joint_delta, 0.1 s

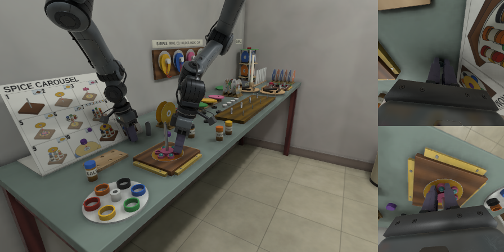R joints 36 25 -108 106 -29 -66 106, 192 -22 824, 23 13 -97, -50 87 -1, 21. L joints 61 -4 -121 48 -42 5 44, 449 -36 799, -5 -20 -98, 97 -25 0, 12. Torso joints 593. Base. Camera -257 527 1164, 55 -76 -35, -81 -58 -3

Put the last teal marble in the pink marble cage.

R523530492540502507488497 L524530498579499480507488 B500500500
